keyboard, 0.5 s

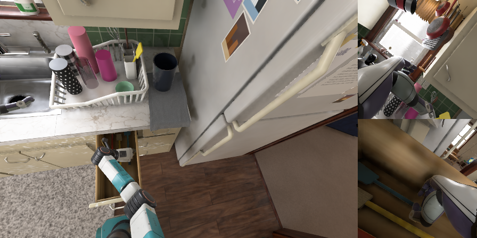R -135 1028 241, -1 99 14, 98 -2 20, 6, tips 17 30 104, 18 66 105, 6 37 87, -9 31 78, -18 32 70. L -376 415 262, 56 7 83, 79 25 -56, 93, tips 15 10 122, 21 -103 119, 4 -105 123, -13 -106 119, -28 -101 98. Camera 1064, 16 89 43, 98 -18 0

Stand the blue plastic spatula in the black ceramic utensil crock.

R> a2 f38 w8 k3 x1 index 1 -1 0
